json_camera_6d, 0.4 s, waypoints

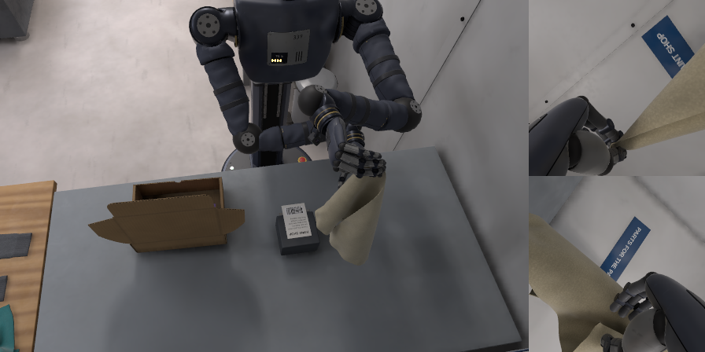R 235 38 1050, -57 71 -42, 82 47 -33, 31, tips 15 24 124, 21 70 126, 4 70 125, -13 71 121, -28 73 109. L 233 -13 787, 88 40 -27, 48 -71 52, 0, tips 13 -41 124, 21 -49 125, 5 -50 125, -12 -47 121, -28 -49 110. Base. Camera 1196, 3 -49 -87
{"right": {"position": [0.235, 0.038, 1.050], "rotation": [0.035, 0.528, 0.849, 0.822, 0.468, -0.325], "gripper": 0.031, "thumb": [0.015, 0.024, 0.124], "index": [0.021, 0.070, 0.126], "middle": [0.004, 0.070, 0.125], "ring": [-0.013, 0.071, 0.121], "little": [-0.028, 0.073, 0.109]}, "left": {"position": [0.233, -0.013, 0.787], "rotation": [-0.021, 0.580, 0.815, 0.483, -0.708, 0.516], "gripper": 0.000, "thumb": [0.013, -0.041, 0.124], "index": [0.021, -0.049, 0.125], "middle": [0.005, -0.050, 0.125], "ring": [-0.012, -0.047, 0.121], "little": [-0.028, -0.049, 0.110]}, "base": [0.000, 0.000, 0.000]}

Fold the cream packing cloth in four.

{"right": {"position": [0.233, 0.042, 1.047], "rotation": [0.034, 0.524, 0.851, 0.812, 0.482, -0.329], "gripper": 0.030, "thumb": [0.015, 0.024, 0.124], "index": [0.021, 0.070, 0.126], "middle": [0.004, 0.070, 0.125], "ring": [-0.013, 0.071, 0.121], "little": [-0.028, 0.073, 0.109]}, "left": {"position": [0.233, -0.013, 0.787], "rotation": [-0.020, 0.580, 0.814, 0.482, -0.708, 0.516], "gripper": 0.000, "thumb": [0.020, -0.074, 0.107], "index": [0.019, -0.028, 0.115], "middle": [0.005, -0.040, 0.120], "ring": [-0.012, -0.047, 0.121], "little": [-0.028, -0.049, 0.110]}, "base": [0.000, 0.000, 0.000]}
